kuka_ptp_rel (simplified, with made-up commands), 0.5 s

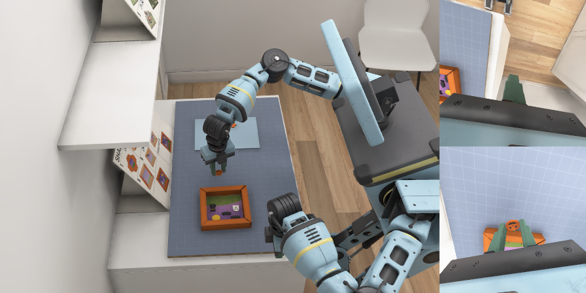R joints 136 21 -120 81 -68 72 119, 576 -138 76, 0 -1 -100, -92 -38 0, 29. L joints 119 58 -81 124 97 -99 67, 412 255 134, 0 0 -100, 0 100 0, 0. Torso joints 407. Base. Camera 580 979 1279, -1 -72 -70, -100 3 -2

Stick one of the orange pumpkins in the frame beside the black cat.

R: PTP_REL {A1 -1.94, A2 -11.69, A3 0.82, A4 -7.97, A5 2.88, A6 -0.29, A7 21.51}
R: GRIP(25.0)
L: PTP_REL {A1 0.04, A2 -0.09, A3 0.01, A4 0.02, A5 0.02, A6 -0.04, A7 0.11}
